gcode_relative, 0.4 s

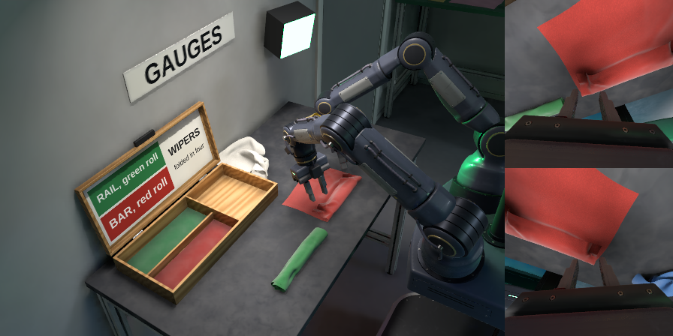R 485 -121 74, -32 0 -95, 44 -89 -15, 37. L 485 65 74, -32 0 -95, -44 -89 15, 37. Base. Camera -31 1070 1068, 48 -63 -62, -82 -56 -7

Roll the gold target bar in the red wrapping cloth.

T1 G91 G1 X-7.6 Y4.3 Z1.2 A3.0 B-4.6 C12.8 S39.6
T2 G91 G1 X-7.2 Y-4.5 Z2.3 A-3.2 B-4.7 C-12.2 S40.0
